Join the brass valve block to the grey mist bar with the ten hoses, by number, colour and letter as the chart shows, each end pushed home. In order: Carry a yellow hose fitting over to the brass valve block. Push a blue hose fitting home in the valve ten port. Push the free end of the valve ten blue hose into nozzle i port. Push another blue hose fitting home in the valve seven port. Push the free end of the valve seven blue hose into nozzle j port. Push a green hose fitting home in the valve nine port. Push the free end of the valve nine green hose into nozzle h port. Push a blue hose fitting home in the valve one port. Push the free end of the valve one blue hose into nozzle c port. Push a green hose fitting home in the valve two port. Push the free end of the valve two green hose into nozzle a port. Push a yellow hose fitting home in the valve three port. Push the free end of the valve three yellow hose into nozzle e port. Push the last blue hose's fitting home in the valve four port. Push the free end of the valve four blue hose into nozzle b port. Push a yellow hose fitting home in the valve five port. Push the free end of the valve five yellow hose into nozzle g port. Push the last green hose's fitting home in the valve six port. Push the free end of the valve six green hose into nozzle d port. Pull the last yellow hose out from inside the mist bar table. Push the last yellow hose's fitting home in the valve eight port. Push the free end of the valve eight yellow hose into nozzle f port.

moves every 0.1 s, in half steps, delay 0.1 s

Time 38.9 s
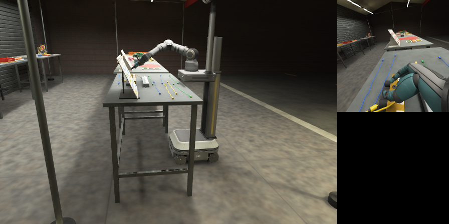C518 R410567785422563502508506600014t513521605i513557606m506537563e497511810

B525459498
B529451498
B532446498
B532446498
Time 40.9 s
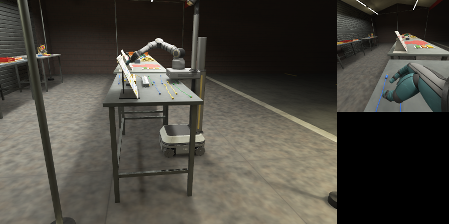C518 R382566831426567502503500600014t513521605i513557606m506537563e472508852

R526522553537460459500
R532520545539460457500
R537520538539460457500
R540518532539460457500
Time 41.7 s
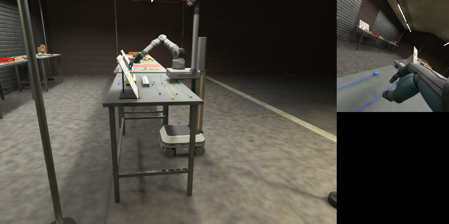C518 R394573845461591511453470583014t513521605i513557606m506537563e481499859

R550514518537460457500
R550514516539460457500
R552514514539460457500
R553512512539460457500
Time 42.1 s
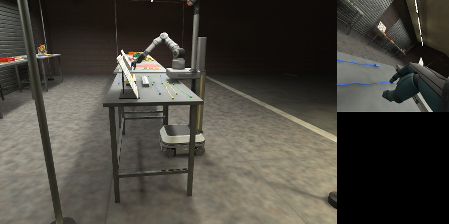C518 R403575849478595523430468564014t513521605i513557606m506537563e486494859

R553514512537460457500
R553514512537460457500
R553516512537460457500
R555516512539460457500e513472480
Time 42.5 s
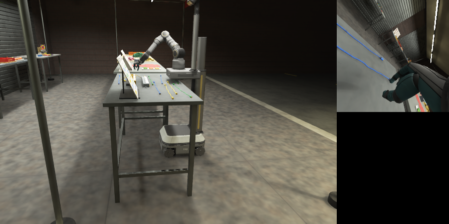C518 R411577851492592539412475540014t513521605i513557606m506537563e489489857

R559520513539460457500e513474478
R567524514539460457500e514480488
R574532517535462459500e517494507
R572538519527470468500e513502518
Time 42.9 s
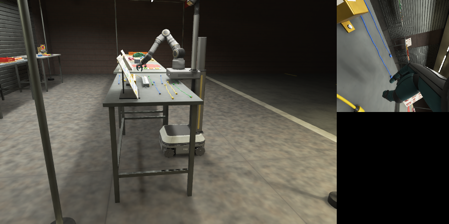C518 R421580854501582557402490516014t513521605i513557606m506537563e491485854

R564540520e509510522
R546536515508490489500
R529528510
R513518506
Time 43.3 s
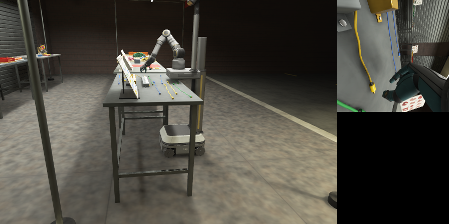C518 R430586857503576565400500505014t513521605i513557606m506537563e493486857

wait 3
R500500500
hold
R500502500
R498510500
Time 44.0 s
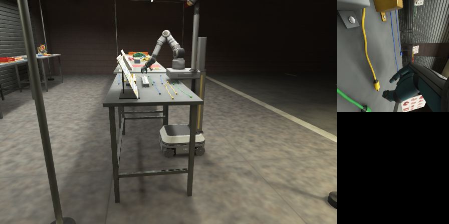C518 R431588857504576565400501505014t513521605i513557606m506537563e492487858

R498522500e489528521
R498534502498502502500e487544534
R497540504e484550536
R497540506
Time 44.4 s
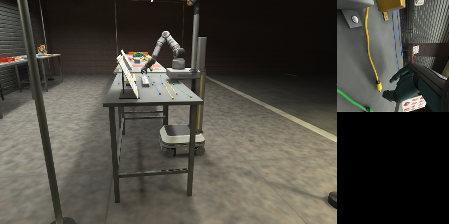C518 R431589857504576565400501505014t513521605i513557606m506537563e491490861

R497536506
R499528504
R499520504e497526518
R500512502
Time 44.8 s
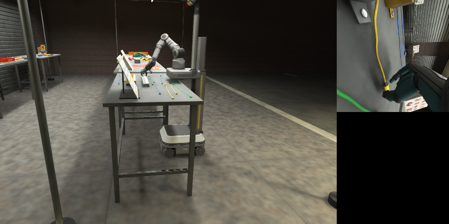C518 R431596858504577564400500506014t513521605i513557606m506537563e489496864

hold
hold
hold
hold
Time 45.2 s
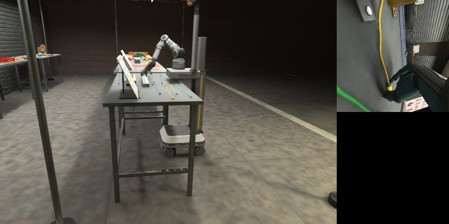C518 R431597858504577564400500505014t513521605i513557606m506537563e489498866

Rt500507500i500494500
R500502502
Rt500507500i500493500
Rt501506500i501493500
Rt501506500i501492500
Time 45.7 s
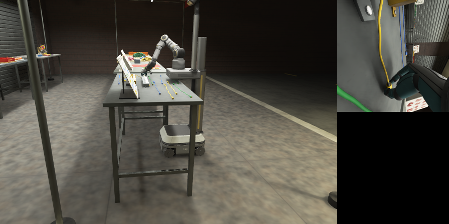C518 R431597858503577564400500505006t512527605i513553606m506537563e489499866

R500502502t501502499i501495499
Rt501508497i502490496m500500499
Rt502514494i503484493m500500497
Rt502518493i503482491
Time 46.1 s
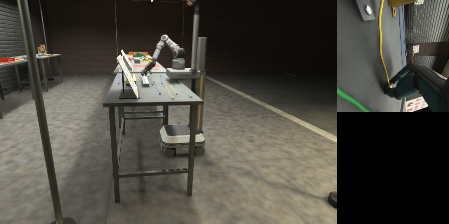C518 R431597858503577564400500505003t512528605i513550607m506537562e489499866

Rm500500497
R500502500i503482493m500500497
hold
Rm500500497
hold
